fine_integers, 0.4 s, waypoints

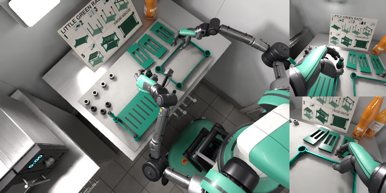R 603 -276 65, 0 44 -90, 100 0 0, 28, tips 15 26 124, 24 68 125, 6 68 125, -10 41 66, -21 39 59. L 589 5 199, 28 -58 -77, -90 -43 0, 40, tips 15 -20 125, 24 -75 125, 7 -75 126, -10 -39 64, -21 -39 59. Base. Camera 382 273 1069, 17 -20 -97, -76 -65 0
60340,-27630,6478,-19709,-19591,-4557,2778,1506,2550,12443,2369,6812,12541,629,6844,12522,-971,4054,6640,-2087,3884,5947,58924,497,19944,22446,-14158,8172,3991,1457,-1971,12477,2401,-7452,12531,664,-7472,12569,-986,-3938,6443,-2123,-3886,5861,0,0,0

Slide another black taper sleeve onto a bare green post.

60833,-28701,6509,-19837,-19591,-4585,2779,1517,2532,12446,2388,6800,12465,623,6787,12542,-977,4067,6654,-2061,3880,5949,58579,5053,23973,22466,-14056,8325,4024,1469,-1941,12479,2398,-7463,12528,661,-7483,12565,-983,-3975,6576,-2075,-3893,5857,-12,-10,-2
